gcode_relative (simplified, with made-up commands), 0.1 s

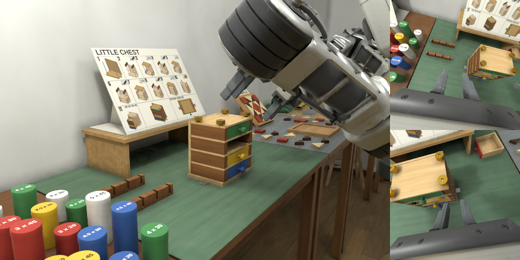R 406 -108 189, 61 1 -79, 2 -100 0, 26. L 369 186 292, 67 1 -74, 1 -100 0, 32. Base. Camera -13 825 383, 59 -77 -23, -80 -60 0

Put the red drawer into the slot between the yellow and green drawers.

T1 G91 G1 X11.2 Y-17.0 Z-2.6 A0.0 B0.8 C0.1 S26.4
